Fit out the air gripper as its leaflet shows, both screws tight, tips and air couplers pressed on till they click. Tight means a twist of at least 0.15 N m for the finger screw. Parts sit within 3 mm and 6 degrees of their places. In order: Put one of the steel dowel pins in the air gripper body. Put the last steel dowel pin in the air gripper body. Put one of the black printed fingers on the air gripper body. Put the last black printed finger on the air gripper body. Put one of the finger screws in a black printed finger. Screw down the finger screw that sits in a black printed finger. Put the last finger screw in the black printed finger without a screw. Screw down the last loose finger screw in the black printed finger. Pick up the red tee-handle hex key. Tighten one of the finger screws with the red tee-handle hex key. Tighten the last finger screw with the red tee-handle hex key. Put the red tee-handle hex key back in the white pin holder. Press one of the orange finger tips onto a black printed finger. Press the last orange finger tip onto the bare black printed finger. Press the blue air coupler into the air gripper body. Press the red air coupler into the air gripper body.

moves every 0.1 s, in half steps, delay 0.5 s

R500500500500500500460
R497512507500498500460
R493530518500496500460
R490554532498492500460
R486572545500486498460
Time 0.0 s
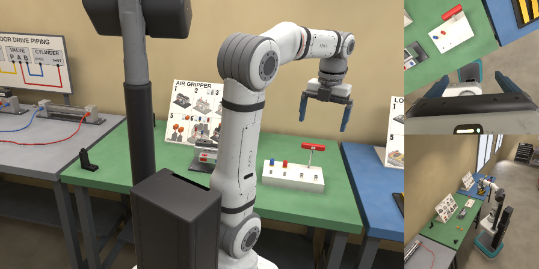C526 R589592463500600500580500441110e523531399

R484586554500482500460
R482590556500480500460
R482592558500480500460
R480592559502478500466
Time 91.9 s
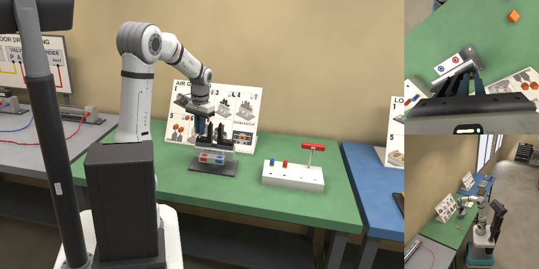C526 R499632530500600500423500564012e460533456

R498506500
hold
hold
R498504500500550500500
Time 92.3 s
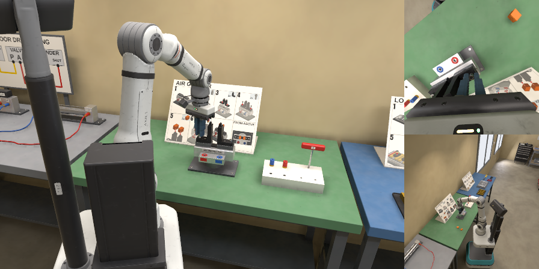C526 R499635530500600500423500564012e461533457

R498502500500600500500
R498502500500626500500
R498502500500628500500
R498502500502630500500
R498502500502630500500
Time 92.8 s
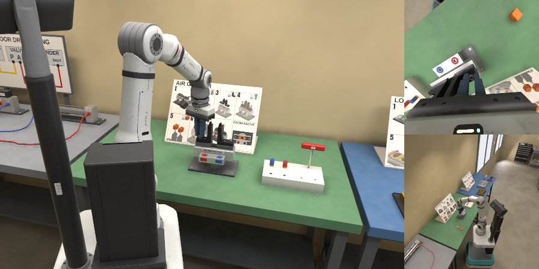C526 R499635530500600500423500564012e461533457

R498502500500630500500
R498502500500628502500
R498502500500628500500
R498502500500630500500
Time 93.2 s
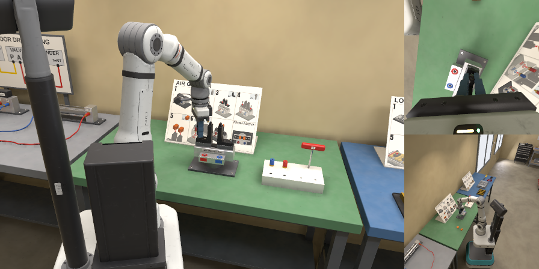C526 R499635530501600500490500599012e461533457

R498502500500630500500
R498502502502630500500
R498502502502628500500
R498502502502628500500
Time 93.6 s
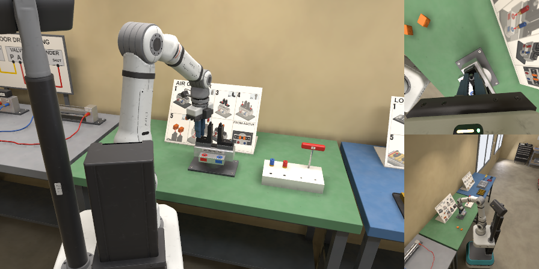C526 R499635530500600500572500570012e461533457

R498502502502628500500
R498502502502630500500
R498502502502630502500
R498502502502628502500
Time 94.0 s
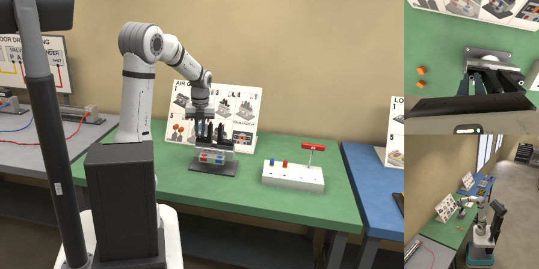C526 R499635529500600499599500487012e461533458

R498502502500628500500
R498502502500628500500
R498502502502630500500
R498502502502630500500
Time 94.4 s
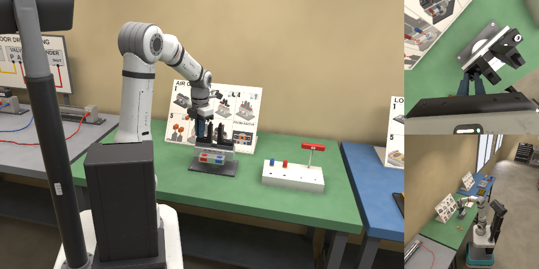C526 R499635530500600500552500414012e461533457

R498502502502628500500
R498502502502628500500
R498502502502628500500
R498502502502622500515
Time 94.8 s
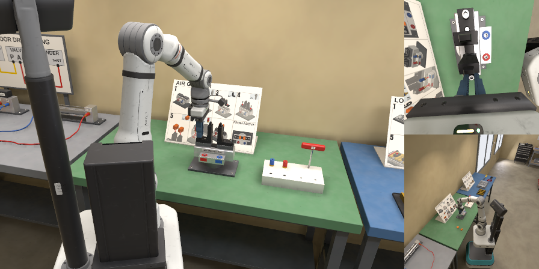C526 R499635530500600500465500406012e461533458

R498502500500580500508
hold
R500500500500506500500
R500498500502492500500
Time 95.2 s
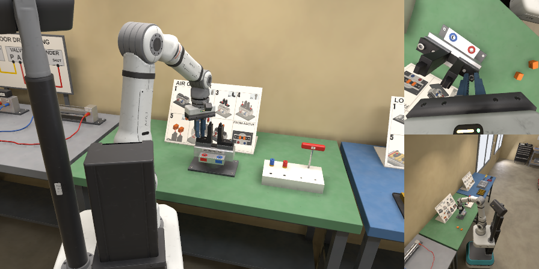C526 R499635530500600500405500469012e461533457

R500498500500450500500
R500498500500404500500
R500498502500378500500
R500498500500372502500
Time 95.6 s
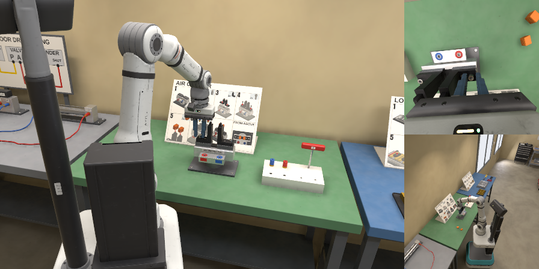C526 R499636530500600500403500526020e461533458

R500498500498372500500
R500500500498372500500
R500500500500372500500
R500500500500372502500
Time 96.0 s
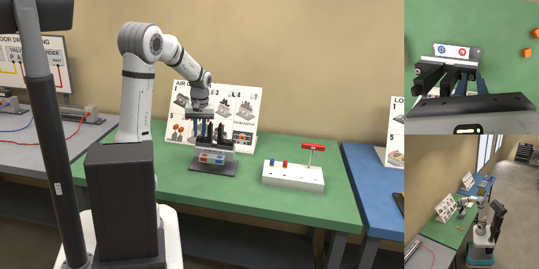C526 R499635530500600500400500494020e461533457

R500500500500372500500
R500500500500372500500
R500500498498372500500
R500500498498372500500
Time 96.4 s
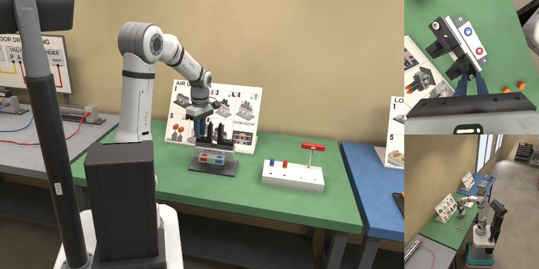C526 R499635530500600500443500418020e461533457

R500500500500372500500
R500500500500372500500
R502500500500372500500
R500500500498372500500
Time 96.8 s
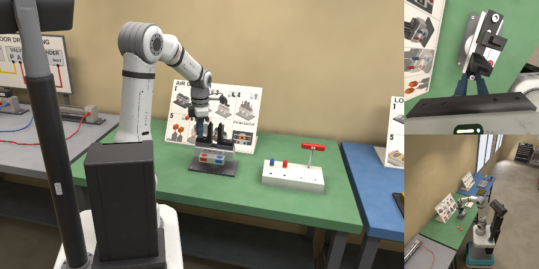C526 R499635530500600500529500404020e461533457

R500500500500372500500
R500500500500372500500
R500500500500372500500
R500500500500372500500
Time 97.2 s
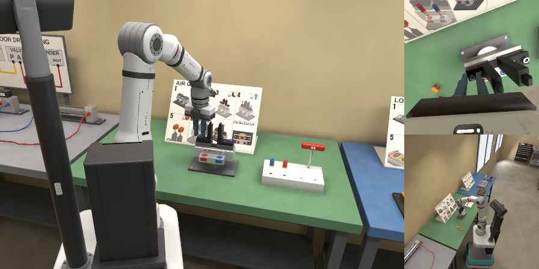C526 R499635530500600500593500463020e461533457

R500500500500372500500
R500498500500372500500
R500498500500372500500
R500500500500372500500
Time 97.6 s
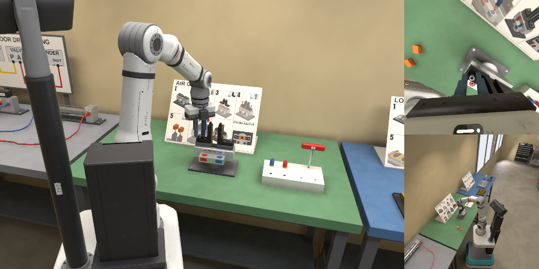C526 R499635530500600500587500549020e461533457

R500500500500372500500
R500500500500380500480
R500500500500422500500
R500500500500468500500
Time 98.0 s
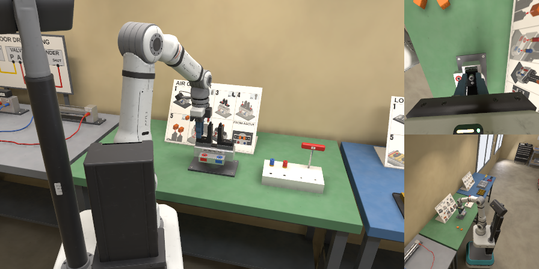C526 R499635530500600500515500599020e461533457

R498500502500494500500
hold
hold
R498500502500550500500
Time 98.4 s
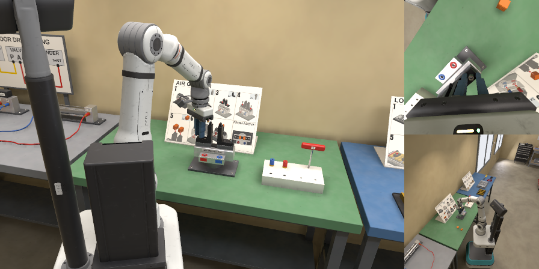C526 R499635530500600500434500575018e461533457

R498500502502600500500
R498500502502628500500
R498500502500630500500
R498500502500630500500
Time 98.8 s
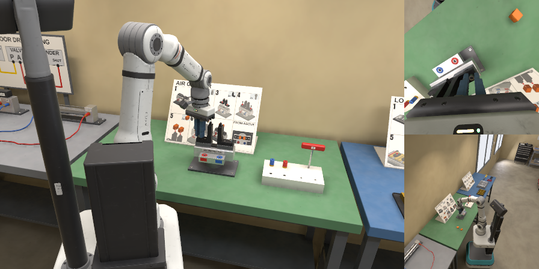C526 R499635529500600500423500564012e461533457

R498500502500630500500
R498500502502632500500
R498500502502632500500
R498500500502630500500
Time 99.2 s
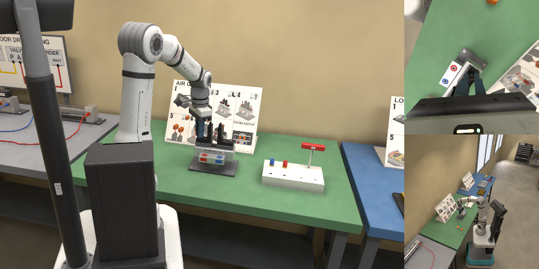C526 R499635530501600500467500595012e461533457

R498500500500630500500
R498500500500630500500
R498500500500630500500
R498500500502630500500
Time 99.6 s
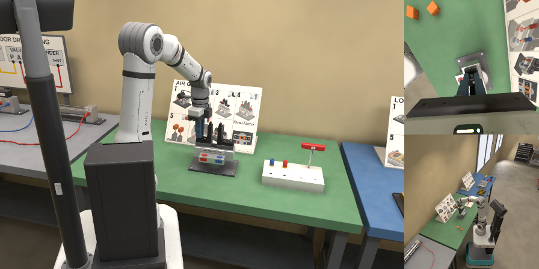C526 R499635530500600499554500584012e461533458

R498500500502632502500
R498500500502632502500
R498500500500630502500
R498500500500630500500
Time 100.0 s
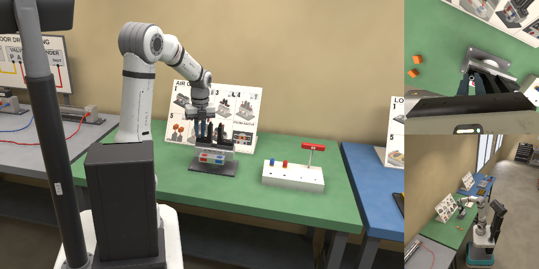C526 R499635530500600499599500510012e461533458

R498500500500630500500
R498500500502632500500
R496500503502632500500
R498500502502630500500
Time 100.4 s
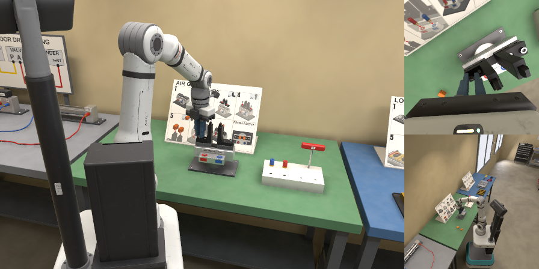C526 R499635530500600500570500428012e461533457

R498500502502630502500
R498500502502630502500
R498500502502630500500
R498500502500630500500
